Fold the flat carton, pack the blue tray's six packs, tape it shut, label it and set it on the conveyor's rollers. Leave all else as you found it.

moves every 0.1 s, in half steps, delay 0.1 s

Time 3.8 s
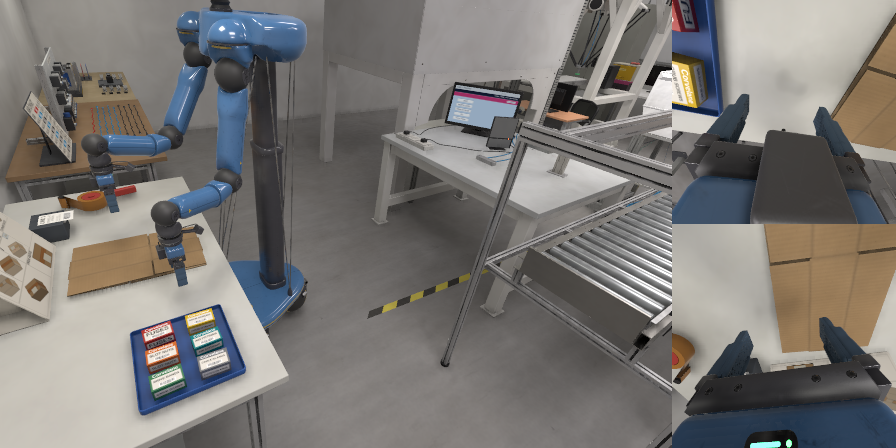C532 R303674540501600500554500416094e336631611 L383697474500600500446500584094e409646549

hold
B500502500
B499508499
B498517499
B497525498
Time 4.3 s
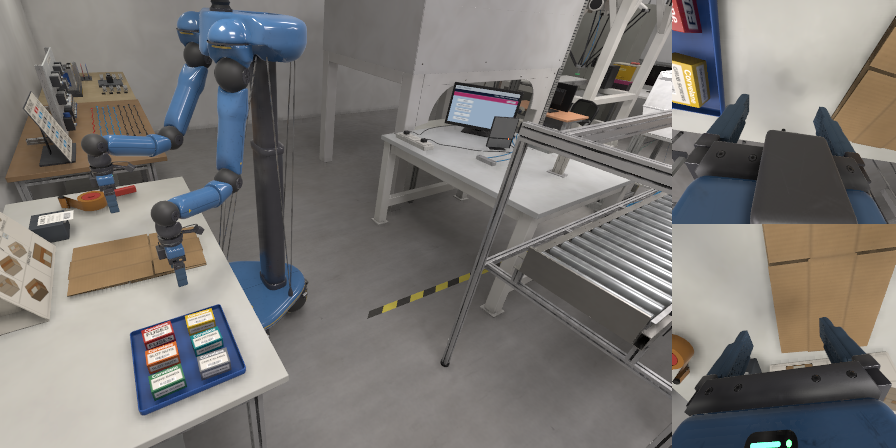C532 R305674537501600499553499416094e338631608 L386697471500600500446501584094e411646546

B496532498
B495539498
B495543497
B495546496
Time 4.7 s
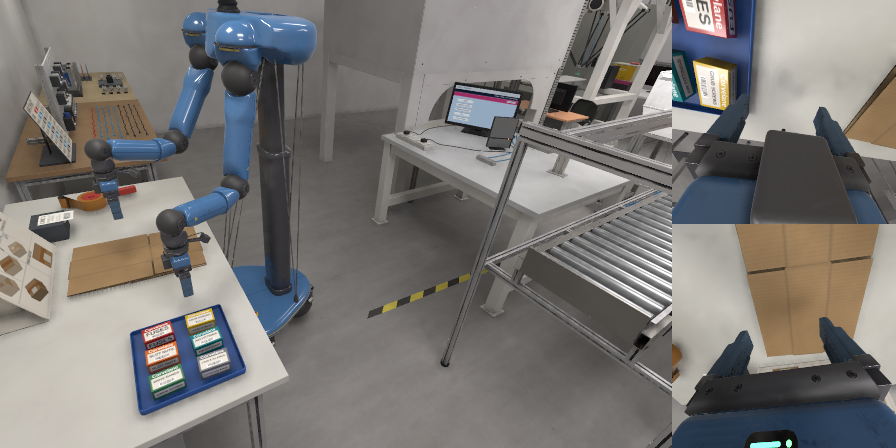C532 R317674523500600500553500415094e348631596 L396697456500600500447500585094e421646534

B495548497
B495548497
B495547497
B495544497
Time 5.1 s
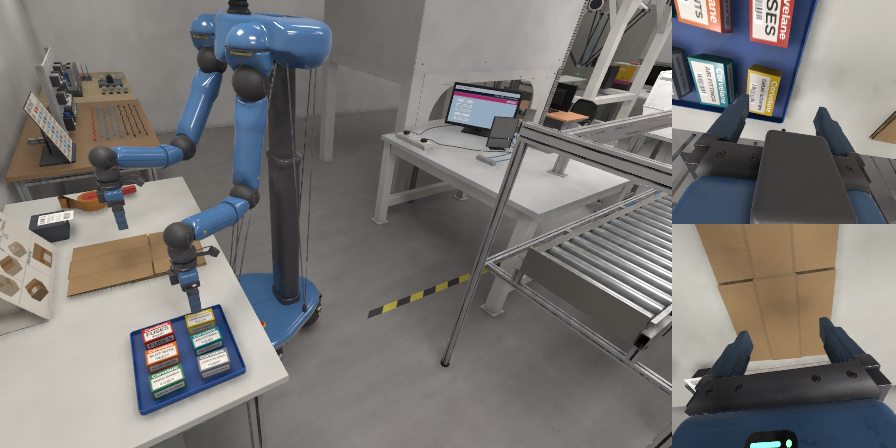C532 R327674509501600500552500415094e361631580 L406697442500600500448500585094e433646517

B495540497
B496534497
B497528498
B498520499
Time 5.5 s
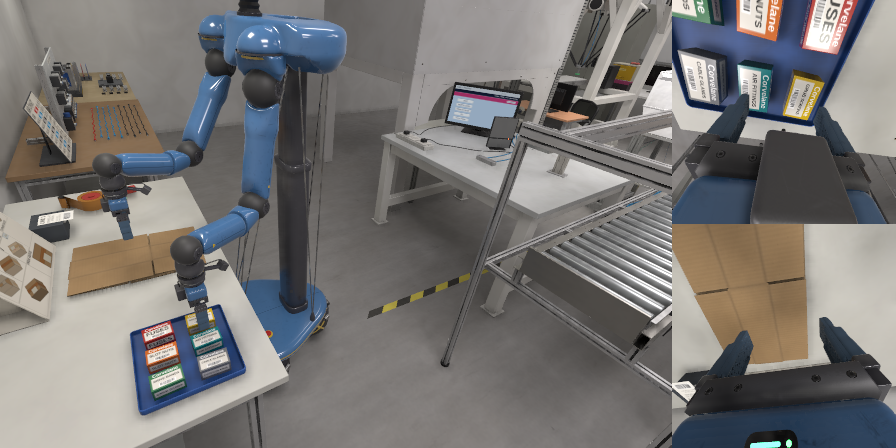C532 R336674498500600500551500414094e370631568 L415698430500600500449500586094e442646505

B498512499
hold
hold
R464510507492476508460 L477496547494476501460
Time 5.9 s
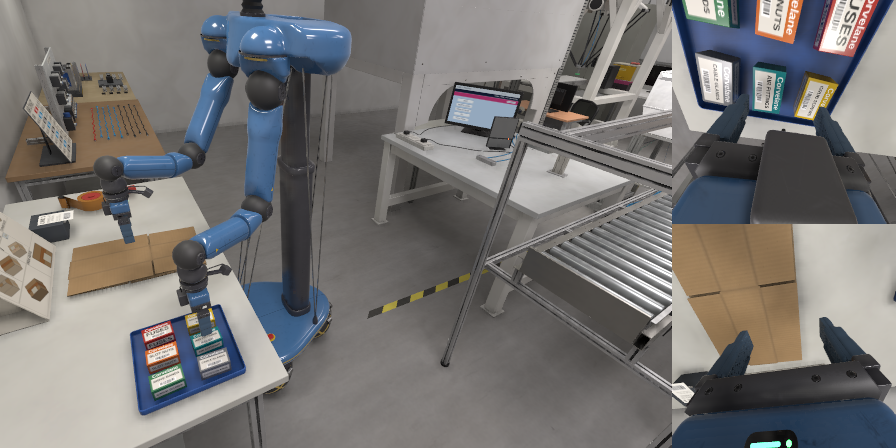C532 R338674496500600500551500414094e372631566 L416697427500600500449500586094e444646502

R432522508485454515460 L456496589490452502460
R422526510486446519460 L450496607488444503460
R422524510490444522500 L450496607491446504460
R422526510495444524500 L450498607492450508460
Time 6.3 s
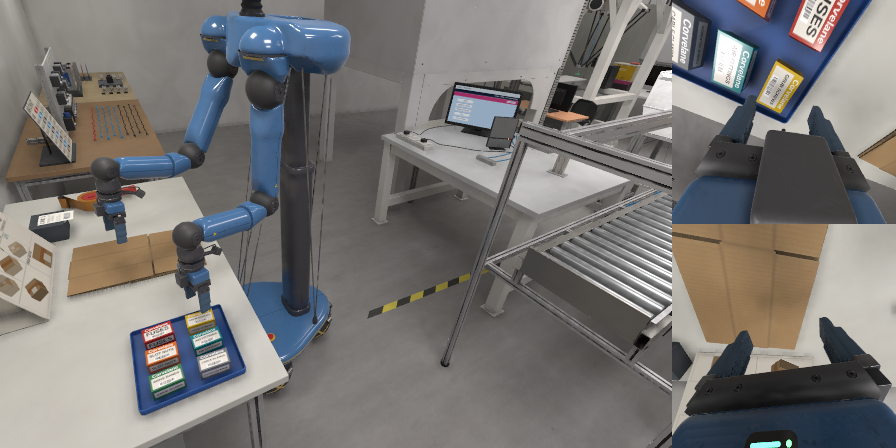C532 R320680498488598488583503444094e370633571 L405696451499600491418505557054e450649520

R423526509498446525500 L450498607495452509464
R423524509500446526500 L450498607495456509500
R424524511505446526500 L448498606496458511500
R424524511509446525460 L448496606498462512500
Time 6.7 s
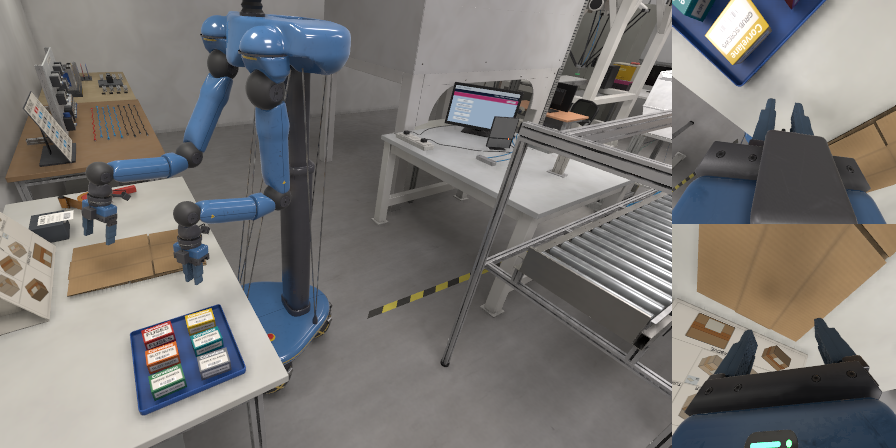C532 R303685500476596482596521481059e366634574 L394696474496599486404500527025e459649529

R424524511510446524460 L449496607499464513500
R426524510513446525460 L449496607500464515500
R426524510515446524460 L447498608503464516500
R429522511517446523467 L447496608504466518500
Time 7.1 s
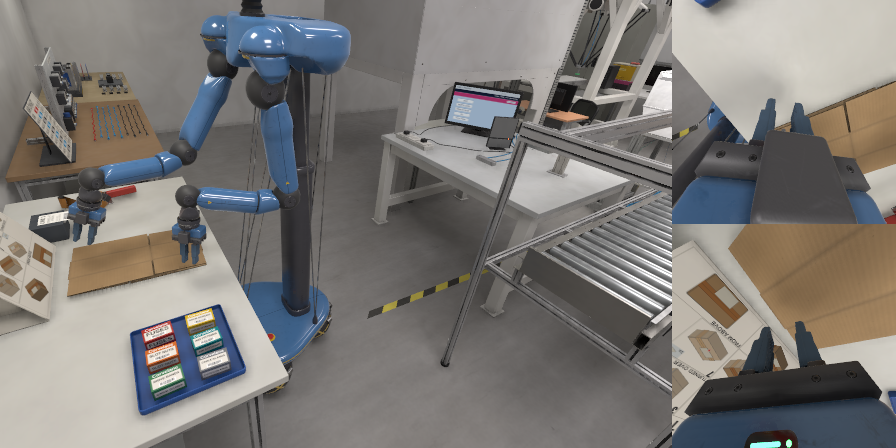C532 R287691503468593481590536523011e360631574 L383695498490598484401490500025e466648527

R433520512518450521500 L447496608506464519500
R459512507512470512500 L447496608509462520500
R486502502504490505500 L445496609511460521500
R501500502 L446496611513458520500
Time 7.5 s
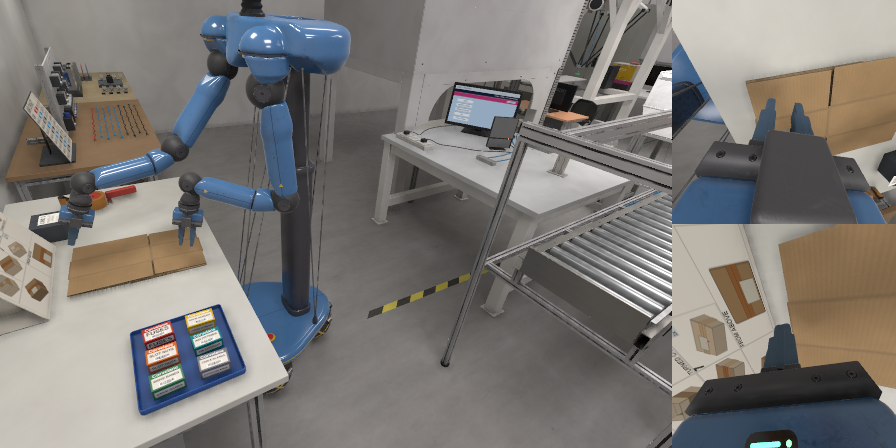C532 R280693504464591481581541542000e356627573 L372694522480597485407476471025e463648522

L451496602514460518500
L470498566511474510500
hold
hold
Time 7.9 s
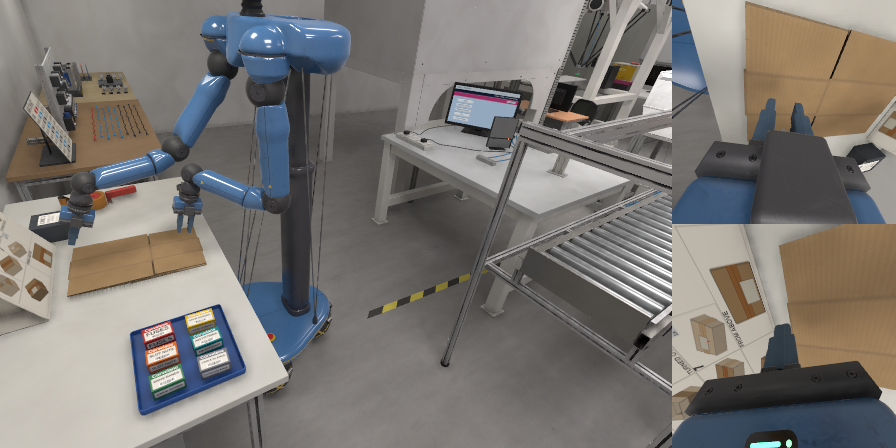C532 R280693505464591481581541542000e356628573 L366694533476596487415473455025e457649521

L500500500501500502500
hold
hold
hold
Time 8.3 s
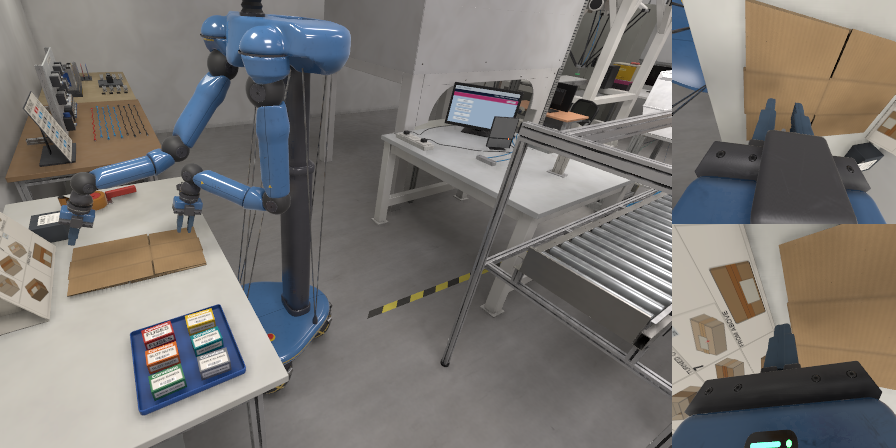C532 R280693505464591481581541542000e356628573 L366694533476596487415472455025e457649521

R500510500e499508498 L500508500e500510500
R500526500e499526498 L500526500e500526500
R500540500e499538498 L502542499e502538499
R500548500e499540498 L500548500e502542499
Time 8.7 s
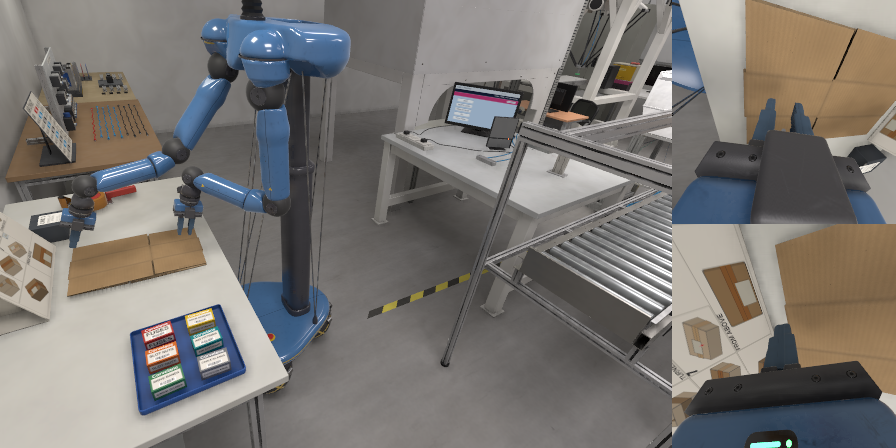C532 R280699505464591481581541542000e356632573 L367699533476596487415472455025e458654521

R500548500e499538498 L500548500e502540499
R500540500e499538498 L500540500e500540500
R500532500e500540500 L500534500e500540500
R500522500e503538501 L500522500e498538501
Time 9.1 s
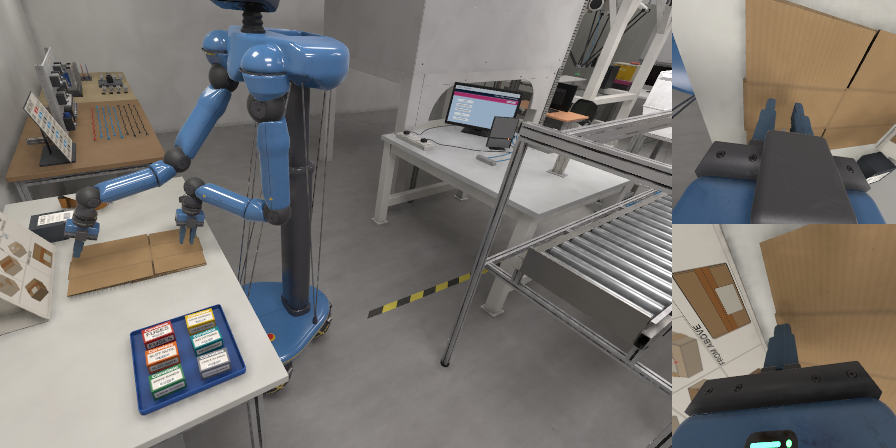C532 R280709505464591481581541542000e356641573 L367710533476596487415472455025e458663521

hold
hold
hold
hold
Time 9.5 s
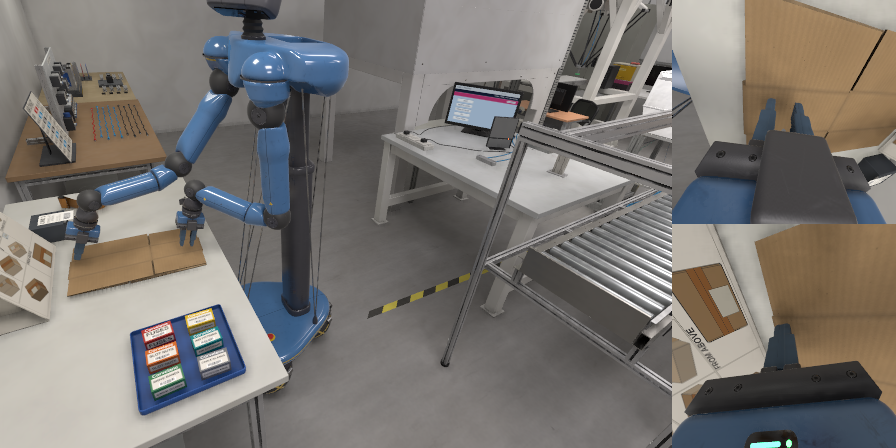C532 R280709504464591481581541542000e356644573 L366710533476596487415472455025e458665521

L501500502
R500506500 L501506502
R500520500 L499520503
R500528500500498500500 L499528503
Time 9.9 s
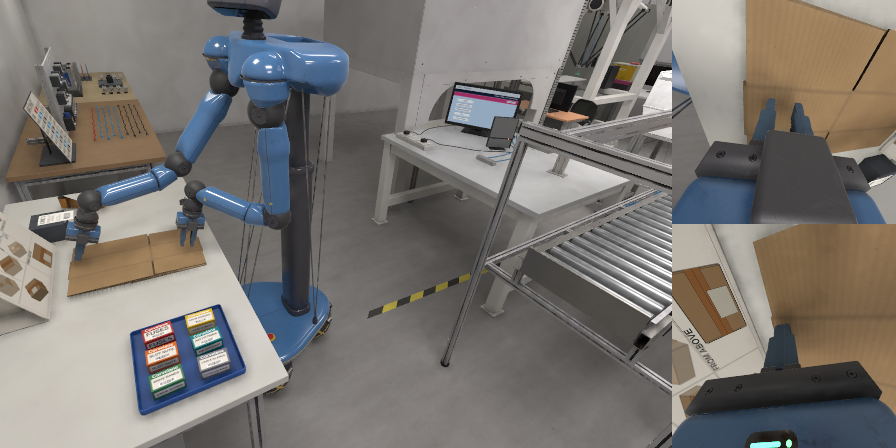C532 R280711504464591481581541542000e355643572 L366712533476596487415472455025e458665521

R500522500 L499522503
R500512500 L500512500
hold
hold
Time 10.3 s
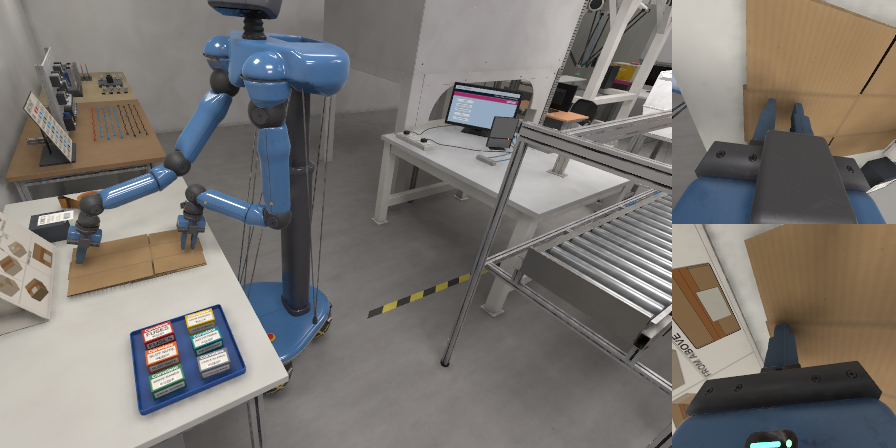C532 R280714504464591480581541543000e355642572 L366714533475596487415472455025e458665521

R495508518502510499500 L503506488500508500500
R490506537503520497500 L507504477500518500500
R491508554504526494500 L512504467500526500500
R492508567504532494500 L514506461498532501500
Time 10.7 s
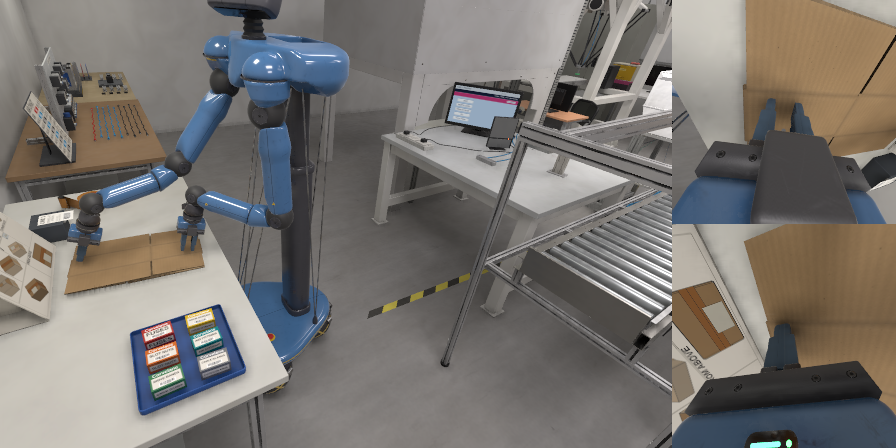C532 R278714511464592485586539533000e355644574 L368714529474596490410472465025e461665521

R497508578504538494500 L511504456499538503500
R501508587503542492500 L507504451499542503500
R505508592503546492500 L499504444499546503500
R509508596500550491500 L490504437499548503500
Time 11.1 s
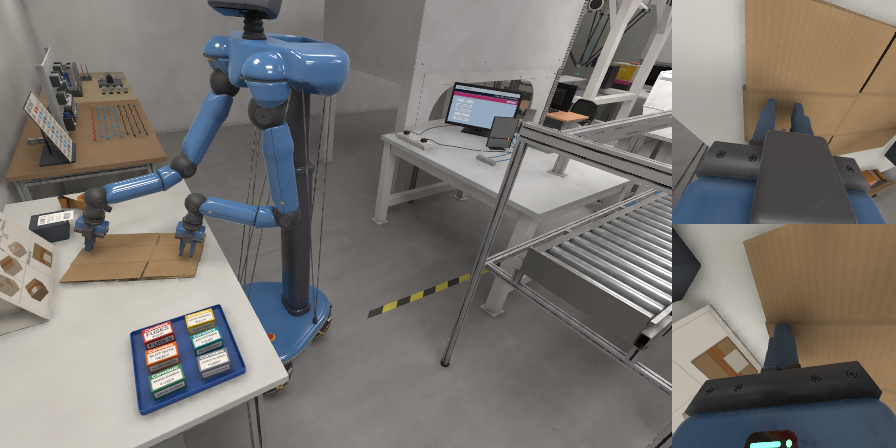C532 R279714531466594499594534501000e358650582 L369714517470595501405470499025e466664523

R516508598500552491500 L480504434499550503500
R523508597500552491500 L471504434499552503500
R530508594500552489500 L461504436500552504500
R536508589500554489500 L454504439500552504500
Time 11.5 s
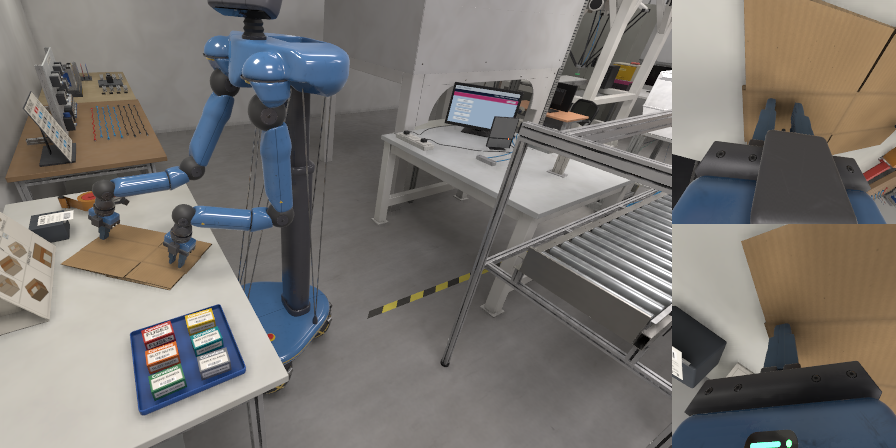C532 R283714548472596508591529469000e363655591 L363714505470595511411468531025e456665524

R545508583498552490500 L450504445499550503500
R551508576499550492500 L446506451501550502500
R553508566499548492500 L445504459501546502500
R553508557497544493500 L446504467501544502500
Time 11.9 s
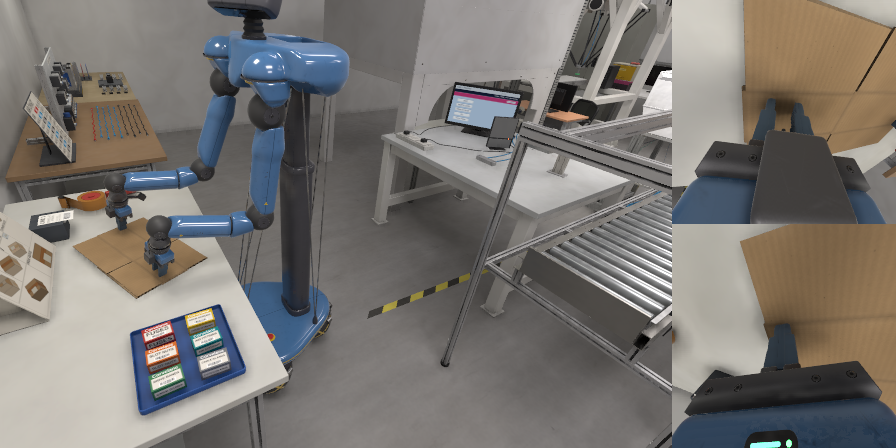C532 R293714564482597514574523436000e371660599 L352714494474594522429466561025e438664516

R552508549497540493500 L448504475501540502500
R548508540498536494500 L452506480503534501500
R542508532498530494500 L459504485503528501500
R535504524498522494500 L469502489501522502500
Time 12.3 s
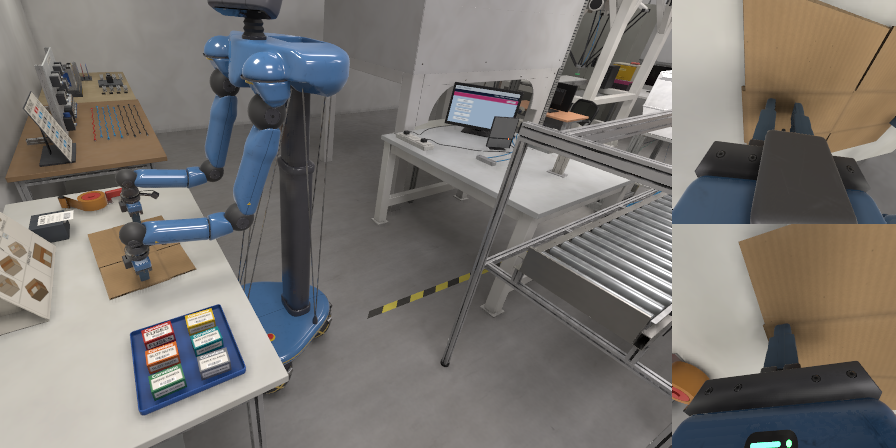C532 R304714573490598515553518417000e378662604 L341714489481593530449464578025e424660509

R521494513498512496500 L482494495500512500500
R504482509 L498482496500504500500
R470472522 L526470484
R442470538 L553466471
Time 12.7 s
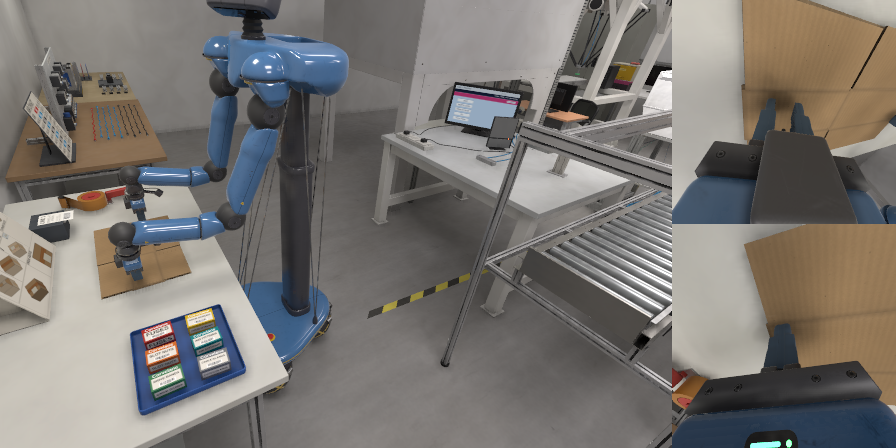C532 R303711576491599514551517416000e378663605 L342710488482593531452464580025e423659507

R437478545499500498500 L560472467
R443488540497500499500 L553484472
R465496524 L530492485
L511498495
